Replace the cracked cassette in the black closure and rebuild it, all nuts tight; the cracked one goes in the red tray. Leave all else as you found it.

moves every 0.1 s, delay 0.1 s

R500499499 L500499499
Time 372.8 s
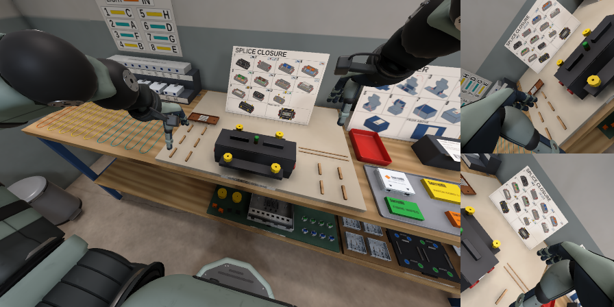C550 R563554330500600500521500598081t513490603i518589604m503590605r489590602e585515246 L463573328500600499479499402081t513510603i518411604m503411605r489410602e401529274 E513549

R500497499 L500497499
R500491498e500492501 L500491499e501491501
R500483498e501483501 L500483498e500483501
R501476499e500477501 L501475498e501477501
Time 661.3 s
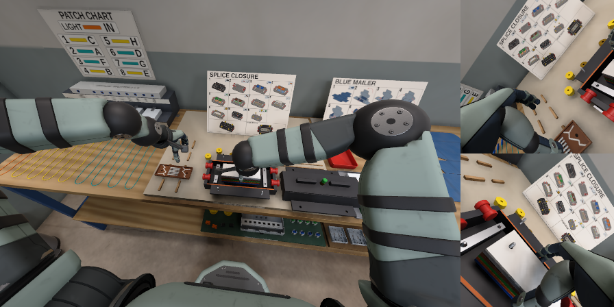C550 R510628335500600500510500600069t512498604i520580605m505580605r492534555e557540292 L455606340500600500490500400069t513501604i520420605m506420605r491466555e405530276 E506549

R501494499
R500486499
R500476498
R501472499
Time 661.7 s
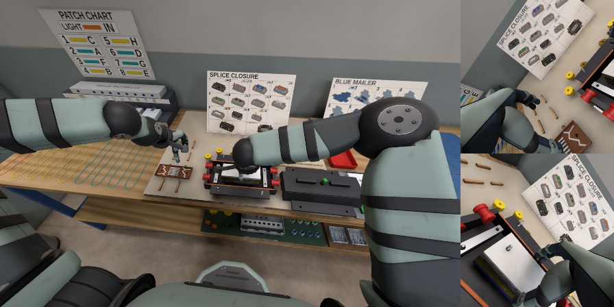C550 R510624335500600500509500600069t512498604i520580605m505580605r492534555e557539291 L455606340500600500490500400069t513501604i520420605m506420605r491466555e405530275 E506549

R501474499
R500482499
hold
R501498499
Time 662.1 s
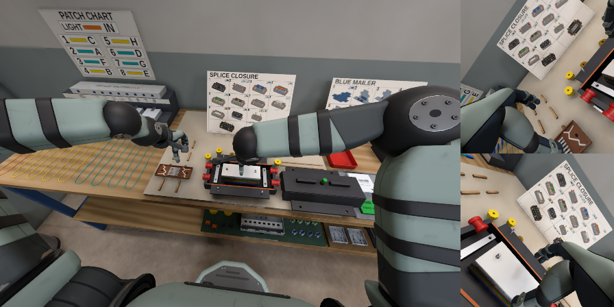C550 R510615335500600500509500600069t512498604i520580605m505580605r492534555e559533288 L455606340500600500490500400069t513501604i520420605m506420605r491466555e405530276 E506549

hold
hold
Ri500501500
Rt500498500i498503500m499490499
Rt500495500i496506500m499467485
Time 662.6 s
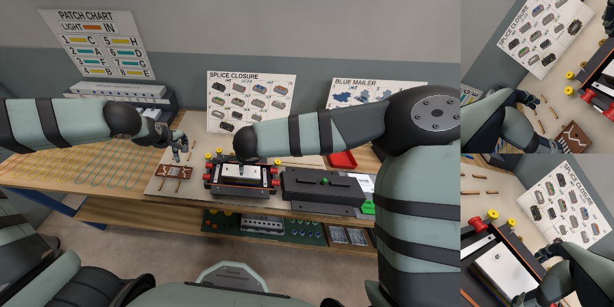C550 R510615335501600500509500600069t512498604i519581605m505577605r492534555e559533287 L455606340500600500490500400069t513501604i520420605m506420605r491466555e405530276 E506549

Rt500492499i494507499m500461469
Ri495505499m501473463
Rt500496499m501488476
hold
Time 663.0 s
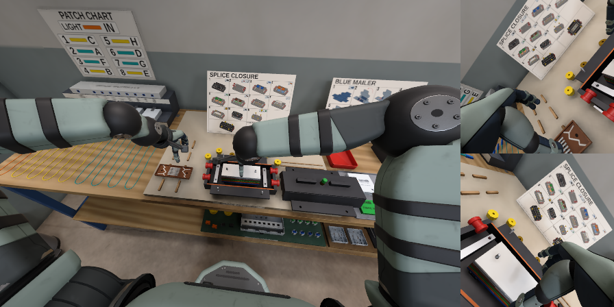C550 R510615335501600500509500600060t512491604i513588604m505539571r492534555e559533287 L455606340500600500490500400069t513501604i520420605m506420605r491466555e405530276 E506549

Rm500499494
Rm500500496
Ri500502499m500500497 Lm500501500
Lt500502500i498497500m499512498
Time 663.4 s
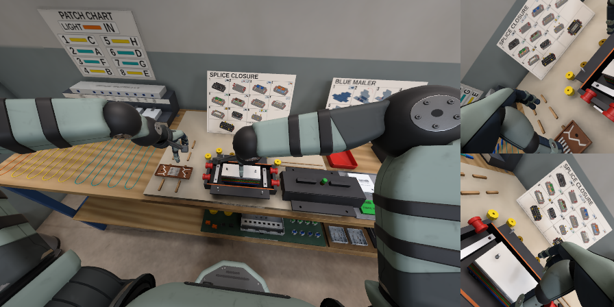C550 R510615335501600500509500600060t512489603i513587605m505537563r492534555e559533287 L455606340500600500490500400069t513501604i520420605m506420605r491466555e405530276 E506549

Lt500505500i496494500m498533485
Lt500508499i494492499m499538469
Lt500507499i495495499m501529465
Lm501512476
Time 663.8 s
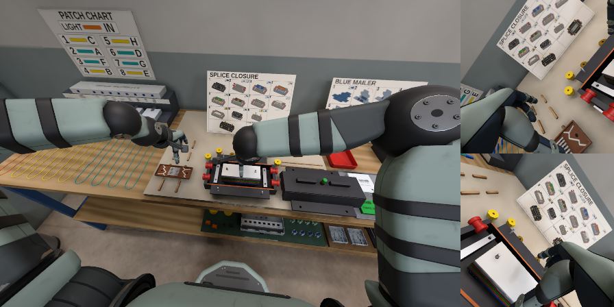C550 R510615335501600500509500600059t512489603i513586605m505537562r492534555e559533287 L455606340500600500490500400061t513508604i515412605m504457583r491466555e405530276 E506549

hold
Lm500501495
Lm500500496
R502500501500497500500t501503501i500497500 L504500501500503500500t500497501i499507501
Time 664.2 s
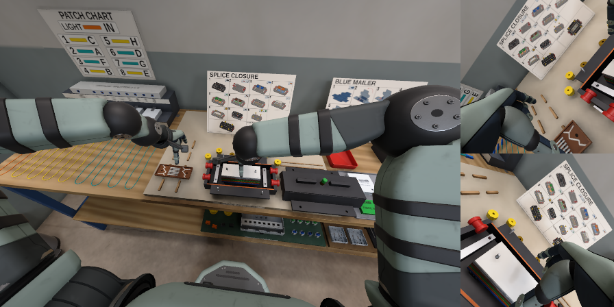C550 R510615335501600500509500600059t512489603i513586605m505537562r492534555e559533287 L455606340500600500490500400060t512511603i513411604m505464565r491466555e405530276 E506549

R505500506500491500500t501507501i500493500 L510502504500508500500t500493501i499511501
R509501513500483501500t500510501i499491500 L521505510500516500500t500490501i500512501
R513502520500474501500t500511500i500492499 L532508517500525500500t500489500i500511500
R516503525500468501500t500510500i500492499 L539510521500531501500t500490500i500511500
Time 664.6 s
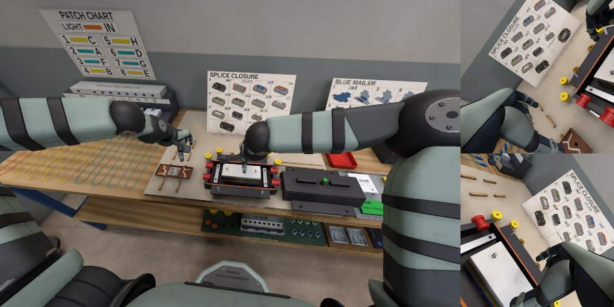C550 R512615339500600500492500600046t513498605i512576606m505537562r492534555e565534288 L461607344500600500474500403046t513502605i513424605m505463563r491466555e406531278 E506549

R517502528500465500500t500510500i500491500e539522501 L541511522501534500500t500490500i500505500
R516502528500464500500t500506500i500495500 L542511522501535500500t500494500i500505500
R515502527500464500500t500505500i500496500 L542511522500535500500t500496500
R515503526501464501500t500503500 L542511522500535500500t500497500
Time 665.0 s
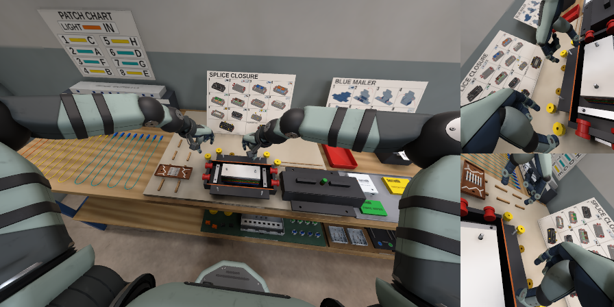C550 R519617352501600499440501580031t513509604i513567605m505537562r492534555e581543288 L479613355499600500427499432031t513491604i513433605m505464563r491466555e416537292 E506549

R515504526501464501500t500504500 L542511523500535499500t500496500
R513509522500464500500t500502500i500497500 L539515521500535499500t500498500i500503500m500500499
R509517516500464500500t500507499i500492499m500500498r500500499 L534521518501535499500t501493499i501508499m500500498r500500499
R506524510500465500500t499500500i500499500m501500500r500501500 L525528513501533499500t500499500i500501500m501500500r501500500
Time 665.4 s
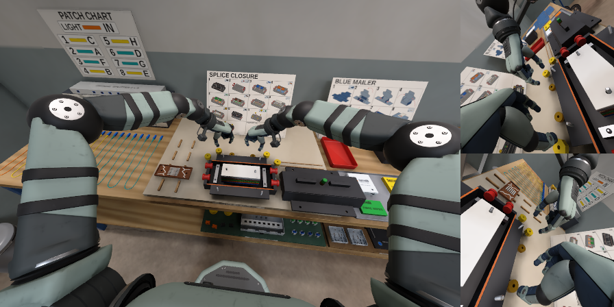C550 R523621362500600500408500539025t513513604i513563605m505537562r492534555e577551293 L495619364500600500403500476025t513487604i513437605m505464562r491466555e433547304 E506549

R504528506500469500500t499500500i500503500m500500501 L516534508501529500500i500497500m500500501
R502525502500477500500t500498501m500500501r500500501 L508532503500521500500m500500501
R501518500500486500500 L504524500500512500500
R500510498501494500500 L501512498501506500500
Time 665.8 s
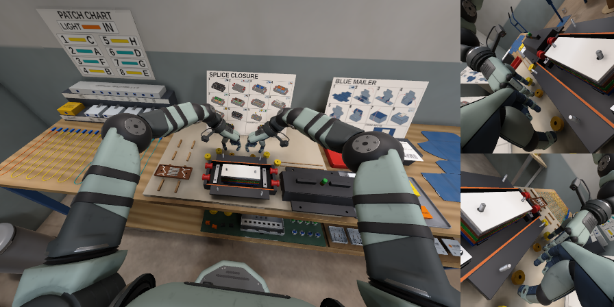C550 R525631364500600500400500507026t512512605i513565605m505536562r492534556e569560297 L500631366500600499400500507026t513487604i513434605m505464562r492466555e444558309 E506549

R499504497501498500500 L500504497r499500500
L499500498500500500500
R500499499
hold
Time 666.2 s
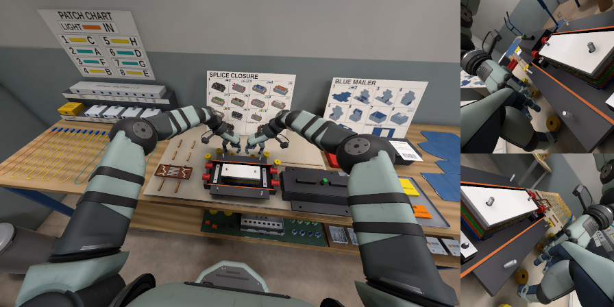C550 R525632364500600500400500504026t512512605i513566605m505536562r492534556e568563299 L500633366500600500401500511026t513488604i513434605m505464562r491466555e446561310 E506549

hold
hold
hold
R500499497 L499499499
R499499497 L498499499
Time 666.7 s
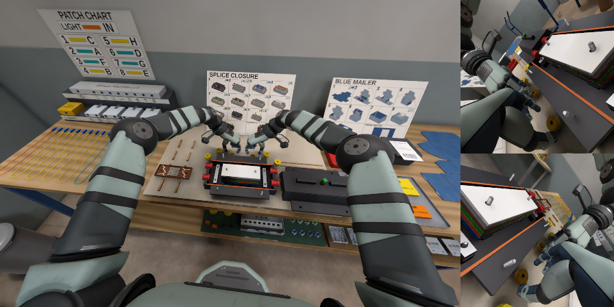C550 R525632364500600500400500504026t512512605i513566605m505536562r492534556e568563299 L500633366500600500401500510026t513488604i513434605m505464562r491466555e446561310 E506549

hold
hold
L500499498
R500500499t500503499i500499500 L500500498t500498500i500501500
R500503499 L500502498500501500500
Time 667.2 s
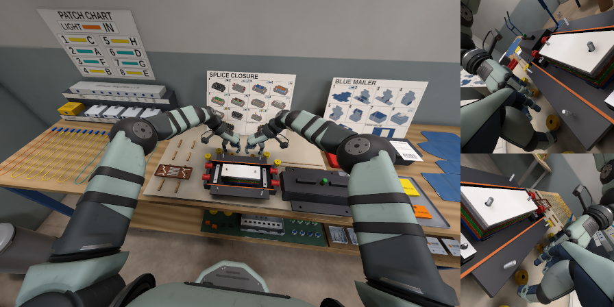C550 R525632364500600500400500504026t512512605i513566605m505536562r492534556e568562299 L500633366500600500401500510026t513488604i513434605m505464562r491466555e446561310 E506549

R500506499500499500500t500507499i500495500m500500499r500500499 L500506498500502500500t500494500i500506500m500500499r500500499
R501509498t500501500i500499500m499500500 L500509498t500499500i500501500m500499500r501500500
R501511498i500499500m499500500 L500511498500501500500t500499500i500501500m500499500
R500510498t500505499i500494499m500500499 L500510498t500493499i500506499m500500499r500500499
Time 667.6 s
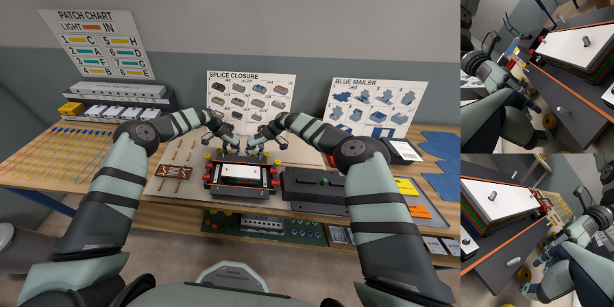C550 R525636364500600500400500503020t513517604i513563605m505536562r492534555e567564299 L500636366500600500401500512021t513484605i513437605m505463562r492466555e446563310 E506549

R499507499t500499500i500499500m501500500r500500501 L500507498t500499500i500501500m500501500r500500501
R500504498t500503500i500497500r500500501 L500503498t500496500i500504500r499500500
R500501498t500497501i500502501m500500501 Lt500503500i500498500m500500501r500500501
Li500498500
